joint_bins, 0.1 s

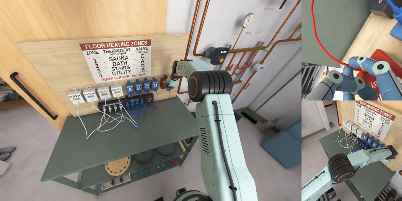R joints 15 39 63 10 50 -20, 682 -160 188, 37 0 -93, 93 0 37, 15, tips 0 28 100, 9 -3 144, -8 -3 144. Torso joints 277. Base. Camera 51 186 685, 72 -21 -66, -29 -96 0

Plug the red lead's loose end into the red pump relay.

128 131 123 128 130 128 2 128 128 128 128 128 128 128 128 128 128 128 128 128
